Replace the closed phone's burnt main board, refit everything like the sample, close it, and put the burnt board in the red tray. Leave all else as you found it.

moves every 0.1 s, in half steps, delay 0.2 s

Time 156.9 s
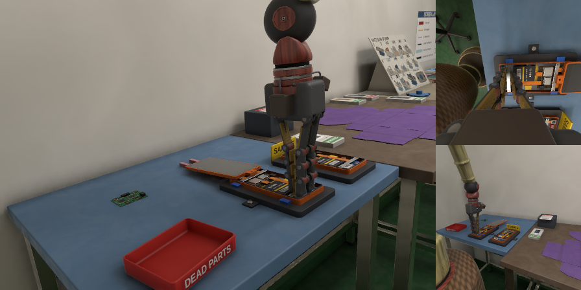C516 R532561394503600497433504574011e588409374

R503500497
R503502497
hold
hold
hold
hold
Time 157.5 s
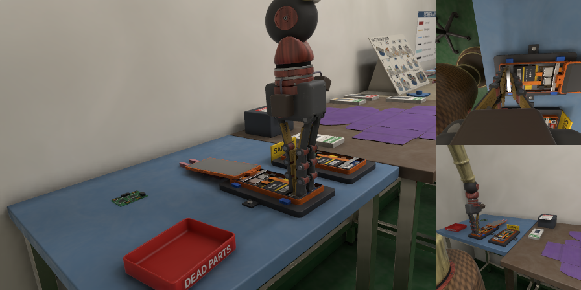C516 R532561394503600497433504574010e588409374

R502502499501500502497
hold
hold
hold
hold
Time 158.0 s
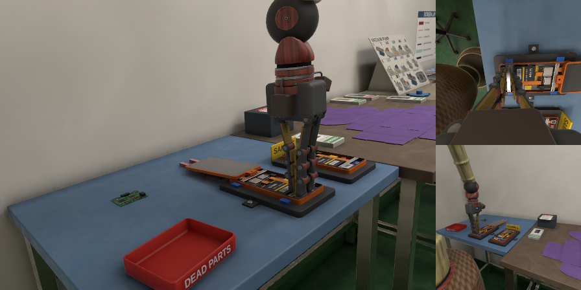C516 R532561394502600497433504574010e588409374

hold
hold
R504500499
R504496499500500500505
R504488499
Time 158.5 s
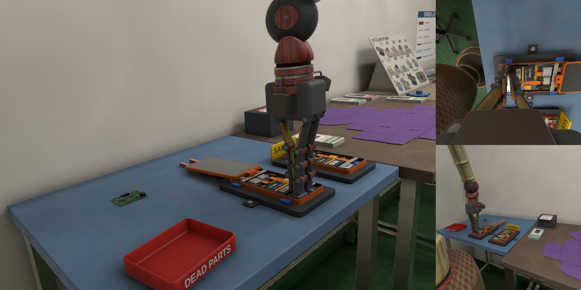C516 R532561394502600497433503574005e588409374

R504480499500502500500
R502482499502514499500
R503490501501532497500
R503494501501548497500
R505494502501562497500
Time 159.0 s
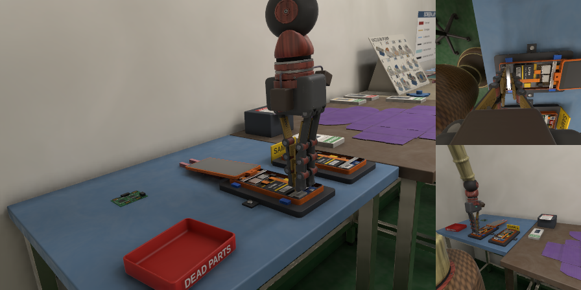C516 R532558394502600497439504579011e590408373

R507492502501568497500
R507492502501570497500
R504492501501570497500
R505494502503570497500
R505494502503570497500
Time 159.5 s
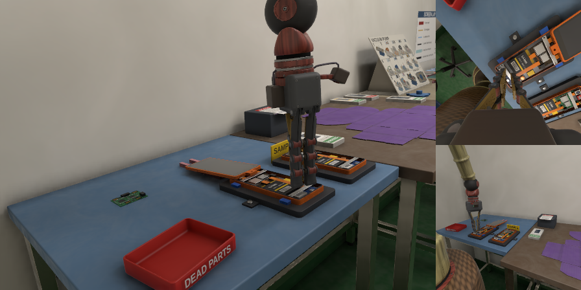C516 R533557395503600496494504600011e591407373

R505494502501570496500
R505494502501572496500
R507496502501572497500
R507496502499570498500
R507496502497570499500
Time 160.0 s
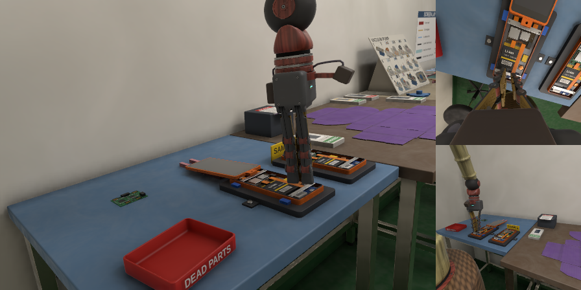C516 R534557396505600495558501582011e591407374

R507498502496570499500
R507500502494570500500
R507500502494570500500
R508500504494570500500
R508500504492570501500
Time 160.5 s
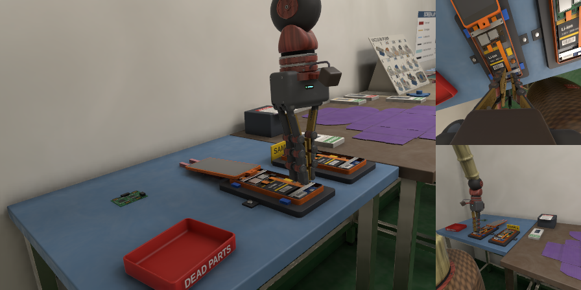C516 R535557397500599489596503528011e593407376

R508500504492570501500
R508502504494570500500
R505502502494568500500
R507500502494566502500
R507500502494560502500
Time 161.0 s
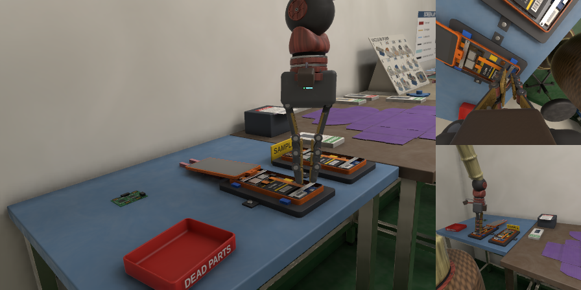C516 R536558398491598485593502462011e596406378

R505498502496546499500
R504498501497530499500
R503498501500514500500
R502498499500504500500
hold
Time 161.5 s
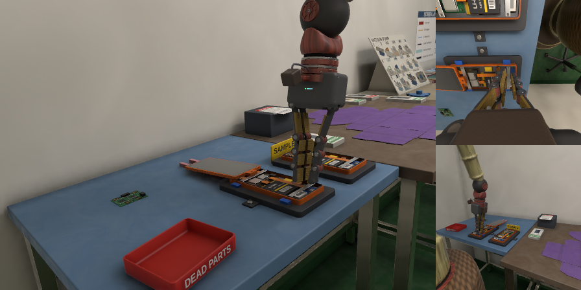C516 R537559398485598486568500427011e598405378

hold
R502500499
R501504497498500501500
hold
R502498499500500500500
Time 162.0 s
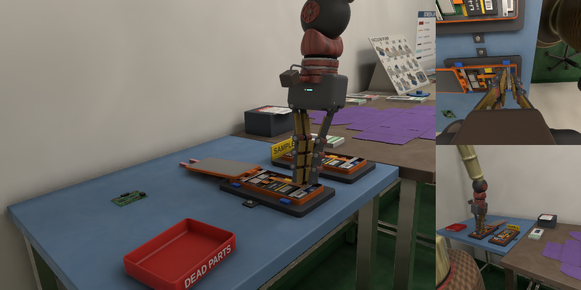C516 R537560398485598485567500426011e597406378

R502498499
R504502499
R504502499
R502502499
R502502499
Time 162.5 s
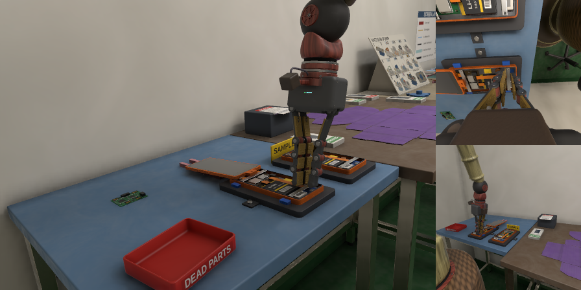C516 R537561398485598485567499426011e597406379

R502502499
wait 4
R504500499500500500497
hold
hold
hold
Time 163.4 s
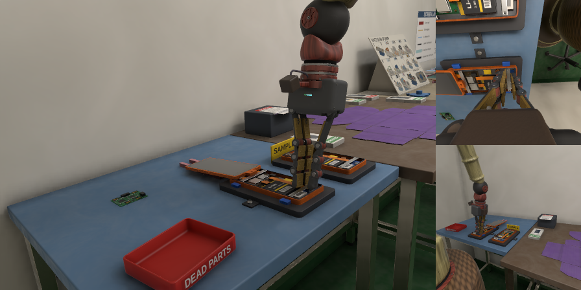C516 R537561398485598485567499426011e596407379

R503500497
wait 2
R503498497
R503496497
R504494499
R502492499
R502490499
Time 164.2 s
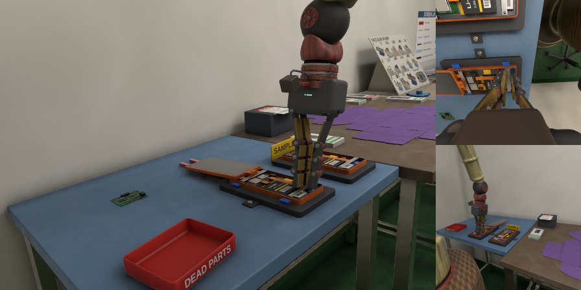C516 R537561398485598485568499426008e596407379

R502488499
R502486499
R502486499
hold
hold
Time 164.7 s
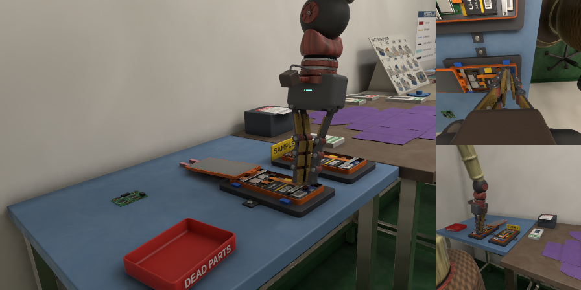C516 R537559398485598485567499426008e598405378

R502496499
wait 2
R504488499
R501478502
R485478518
R468486535
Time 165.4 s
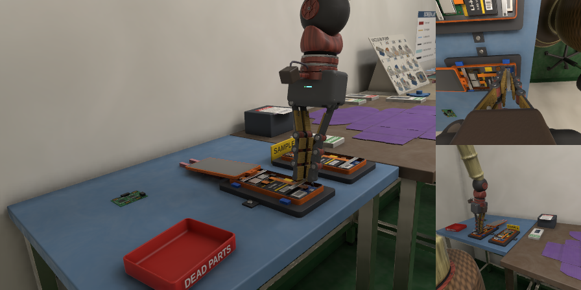C516 R537556398485598485568499426008e599405377

R449496554
R439500567
R435498574
R435496574501500502500
R437496572
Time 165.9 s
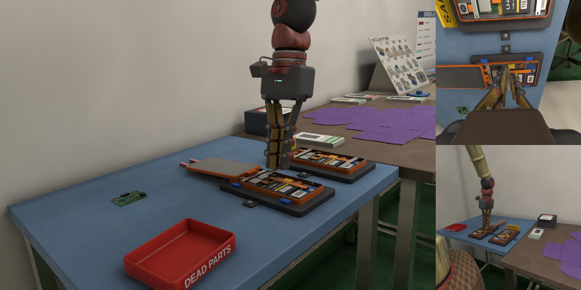C516 R522555414485598485568499426008e590410386

R435498574
R435498574
R435498574501500504500
R435498572
R435498572
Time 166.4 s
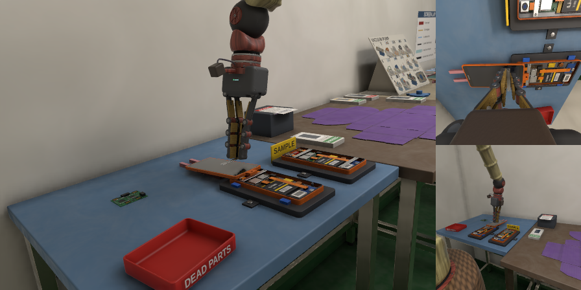C516 R504555435485598485568499426008e578420398

R435498572
R435498574
R439500571
R447504560
R468514535
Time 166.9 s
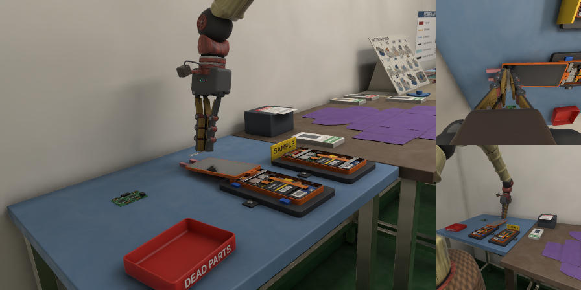C516 R486556455485598485568499426008e567434410

R490524512
R500516500503500503500
hold
hold
R504496499
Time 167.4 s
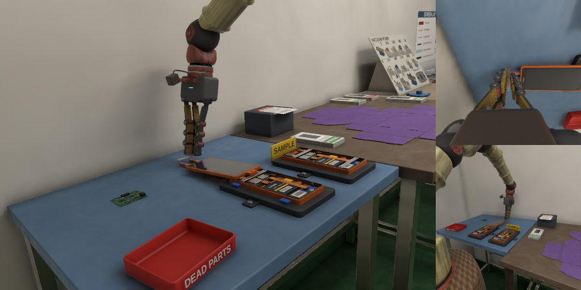C516 R481560460484598486568501426008e563440413

R502498499
R501506497500498500500
R500514494
R501514496
R501506497
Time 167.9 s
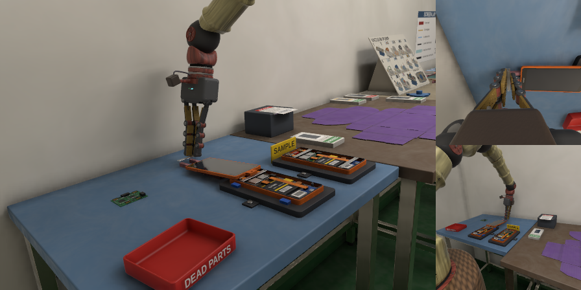C516 R481562460484598486568501427008e563442413

R502502499
R504504499
hold
hold
R502502499
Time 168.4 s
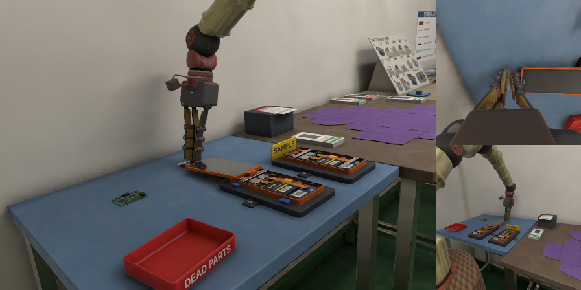C516 R480563460484598486568501427008e562442413

R502498499
hold
R502496499502500499505
hold
hold
R504498499
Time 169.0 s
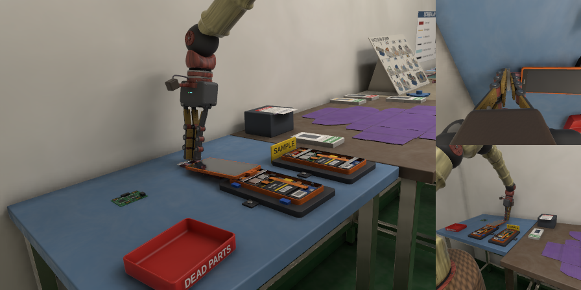C516 R480563460485598486569500427009e562442413

R506494498
R506480498
R507464495500496500500
R521458475501480502500
R542466453503460501500
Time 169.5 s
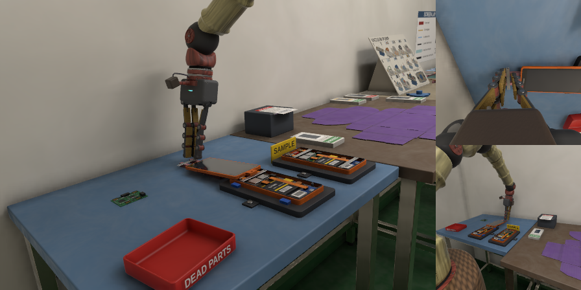C516 R481560459485598486569501428014e563440412

R559478434504442499500
R568490424504432499500
R571496419504428499500
R571496419506428498500
R571494419506428498500
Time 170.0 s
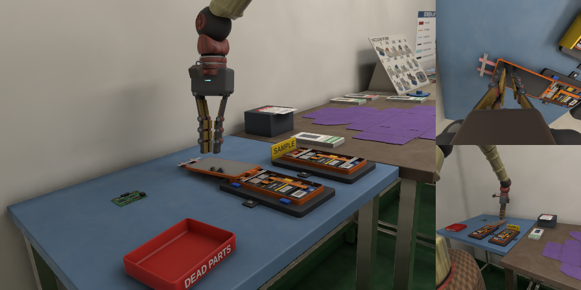C516 R496556442492598484596503473014e571427403

R571494419504428499500
R571496419504428499500
R571496421504428499500
R568494424504432499500
R562496431503440497500
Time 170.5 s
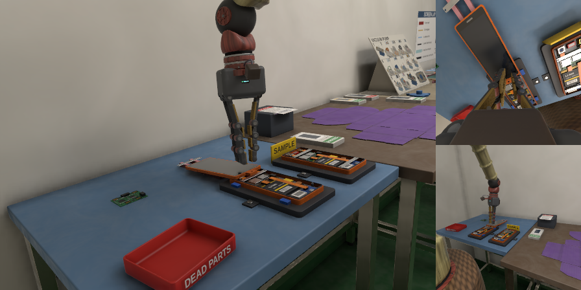C516 R515555421503599488592502540014e579416389

R541508453503458497500
R522518477501480497500
R508514493499494498500
R504502499498498501500
Re486498507
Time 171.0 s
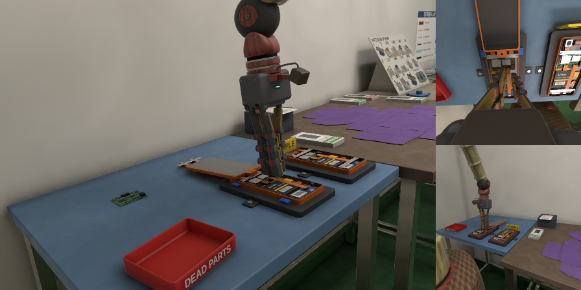C516 R524558410508599492574500567014e582413383

hold
hold
R502506499
R504512499
R504512499503500501500
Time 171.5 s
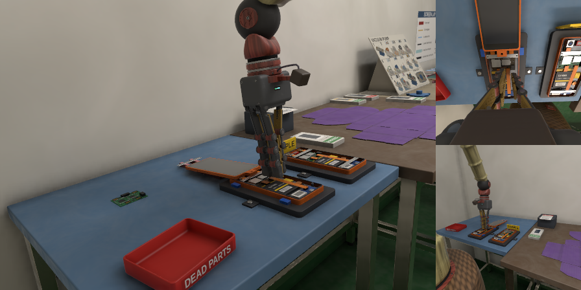C516 R524559410507599492574500568014e581413383

R504508499
R504502499
hold
R502500499500500500486
hold
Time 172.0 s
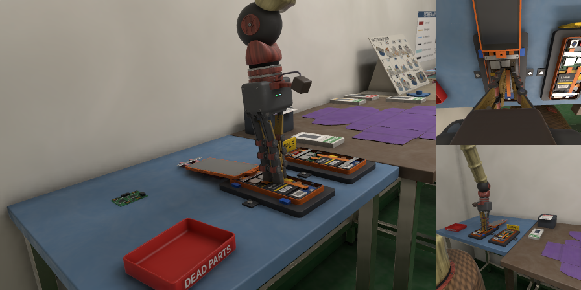C516 R524561410507599492574500568013e581414384

hold
hold
hold
hold
hold
hold
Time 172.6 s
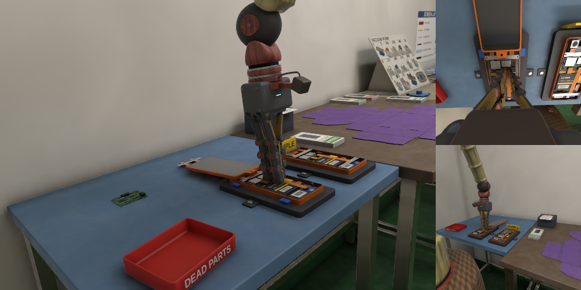C516 R524561410507599492574500568009e580414384

R504498501
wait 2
R504494501
R504490501
R504486501
R504482501
R504476501
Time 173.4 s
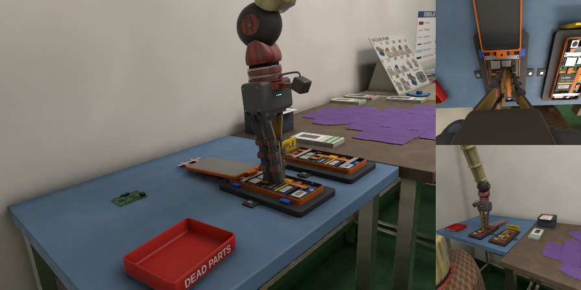C516 R524561410506600492574500568009e581414383

R502478499
hold
hold
R502498499
hold
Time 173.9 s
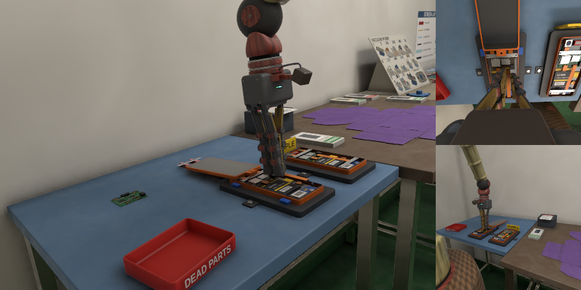C516 R524558410507599492574500568009e582412383

hold
hold
R500484500
R494474502
R469478509
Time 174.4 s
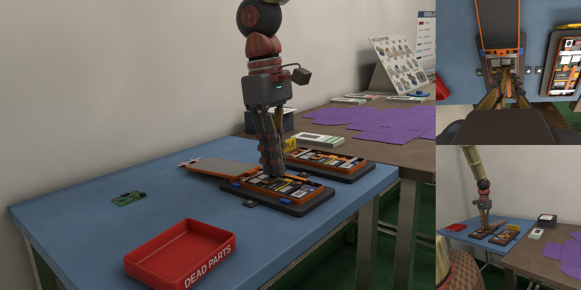C516 R524557410507599492574500568009e583412382

R445492518
R420500527
R409500531
R406498530
R408498529
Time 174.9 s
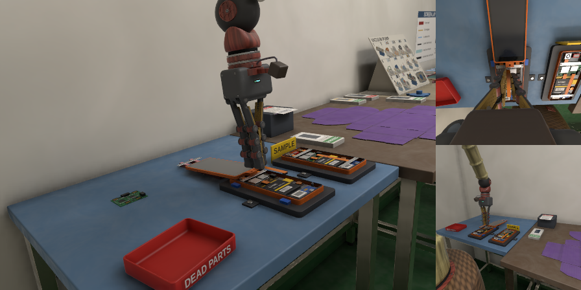C516 R510555415508599492574500568009e573418386

R409498531
R407498531
R407502531
R415510529
R447532517
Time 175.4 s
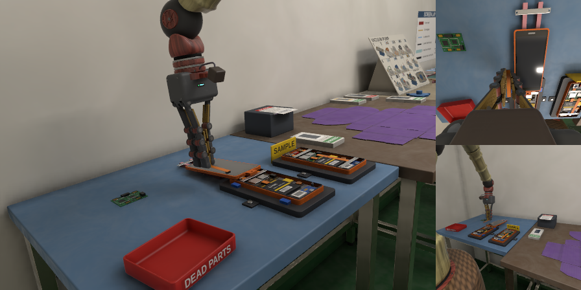C516 R484555424508599492574500568009e557433392

R479548506
R499538498
R504518499
R506510498
R504508499
